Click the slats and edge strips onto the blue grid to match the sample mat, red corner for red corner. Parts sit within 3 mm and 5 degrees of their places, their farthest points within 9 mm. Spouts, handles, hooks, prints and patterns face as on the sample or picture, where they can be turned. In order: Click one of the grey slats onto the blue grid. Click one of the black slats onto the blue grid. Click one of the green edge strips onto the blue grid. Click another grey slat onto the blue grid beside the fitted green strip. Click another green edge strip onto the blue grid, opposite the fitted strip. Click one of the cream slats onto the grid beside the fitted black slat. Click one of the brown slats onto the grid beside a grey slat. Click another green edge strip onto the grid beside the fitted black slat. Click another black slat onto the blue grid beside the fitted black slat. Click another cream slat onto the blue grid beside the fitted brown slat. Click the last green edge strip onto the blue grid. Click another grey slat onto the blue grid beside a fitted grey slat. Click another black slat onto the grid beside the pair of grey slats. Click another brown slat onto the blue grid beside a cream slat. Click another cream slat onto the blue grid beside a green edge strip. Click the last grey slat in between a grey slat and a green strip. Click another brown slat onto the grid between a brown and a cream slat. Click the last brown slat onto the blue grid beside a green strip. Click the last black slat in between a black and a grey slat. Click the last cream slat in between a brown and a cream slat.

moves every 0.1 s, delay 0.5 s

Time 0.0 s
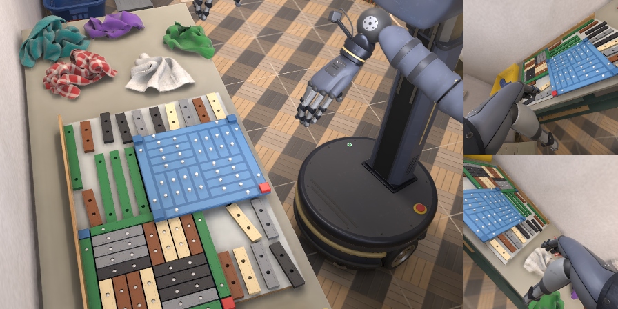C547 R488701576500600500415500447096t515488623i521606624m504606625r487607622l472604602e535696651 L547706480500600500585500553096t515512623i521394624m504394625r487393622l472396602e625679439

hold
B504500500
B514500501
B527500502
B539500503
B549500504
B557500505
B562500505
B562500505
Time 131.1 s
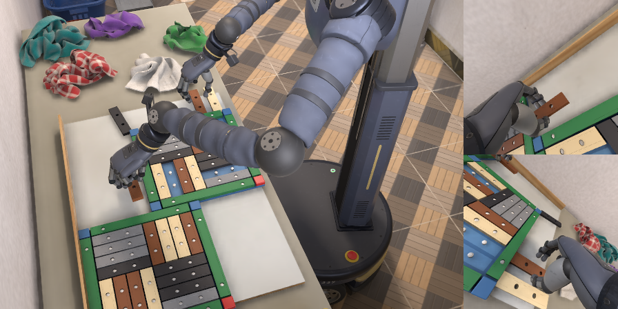C547 R470755547501600500405501470036t515522624i523573626m507573625r490540566l479540559e529713627 L440749464502600501595498532022t515471624i523433625m506434625r490458557l479459551e519681418

L508505504t501476492i499512497
Lt501475492m500514495
Lt501476492
L500500500t501478493i499511497m500513495
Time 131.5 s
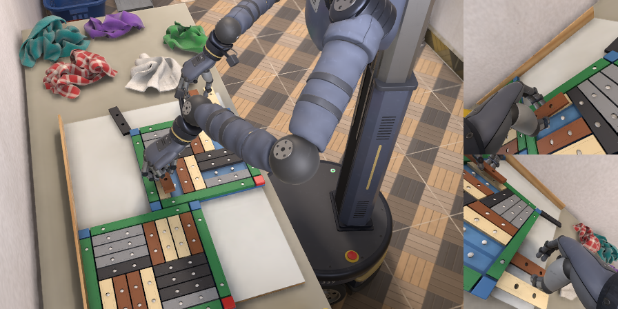C547 R470755547501600500405501470036t515522624i523573626m507573625r490540566l479540559e529713627 L453753470502600501595497532022t515471624i523433625m506434625r490457556l478459551e525683416

Lt501481494i499509497m500511495
R500504501500499500500 L500502501500501500500t501483495i499508498m499510496
R500508501501499499500 L500505501500502500500t501484495i499507498
R501510501 L501506501m499509497
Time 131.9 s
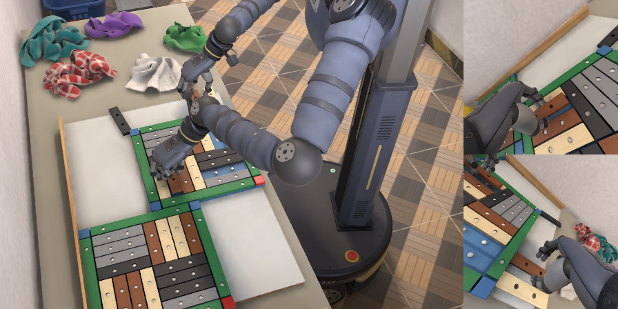C547 R470755547501600500405501470036t515522624i523573626m507573625r490540566l479540559e529713627 L455755471503600501595497532022t515471624i523434625m506434625r489457556l478458551e525683416

R500509500 L501506501t500488497i500505499m500507498
R500508500 L500505500t500496499i500502499m500502499
R500507500 L500503500t500501500i500499500m500499500
R500506500 L500503500t500502500i500497500m500498500
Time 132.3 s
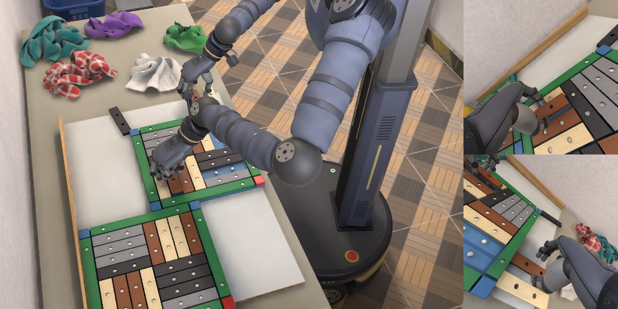C547 R470757548502600501405502470036t515522624i523573626m507573625r490540566l479540559e529713628 L455756471503600501595497530023t515472624i523434625m506434625r489457556l478458551e525684416

R500504500t500503500i500495500m500496500 L500502500t500502500i500496500m500496500
R500503500t500503500i500494499m500495500 L500499500500500497500t500503499i500494500m500495500
R500503500t500503500 L502495500501500495500t500504500i500492501m500493501r500500503l500501504
Rt500503500i500493499m500495500 L507494502502500494500m500494501r500501504l500501503
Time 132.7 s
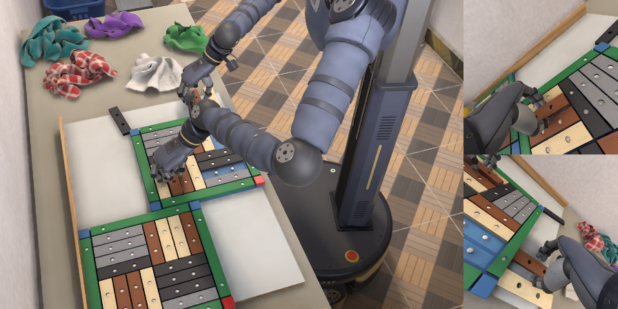C547 R470761548502600501405503470036t515522624i523573626m507573625r490540566l479540559e530714627 L456757472502600501595497530025t514474624i523434625m506434625r489457556l478458551e526685417

Rt500503500i500495500 L514496504502500494500t501502500i500499500m500498500r500502507l501502506
Rt500503500 L513502504t501500500r500501504l500500503
Rt501500500i500499500m500499500 L507508502501500498500r500499503l500500503
R502501501t501512497i499493498m499493497r500501499l500500499 L502511501r500500502l500500502
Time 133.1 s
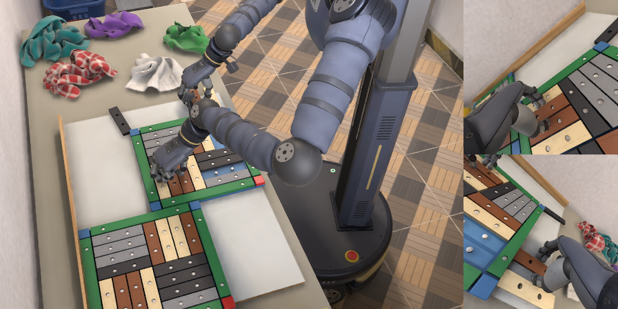C547 R470762548502600501405502470030t515524624i523570625m507568625r490540566l479540559e530714627 L456757472506600502595494530033t514477624i523429625m506429625r489457557l478459551e525684417

R502499501t502524492i498486496m499487495r500500497l500500497 L502515501i501500501
R500493500t503532488i498483495m499483493e496496503 L503520501r500500502
R499487499i499486495m499484493r500500497e494496503 L504523501i501497502m501497502r500500502l501500501
R497485499t503531488i499485496m499483493r500500497l501501498 L506523501m501495502
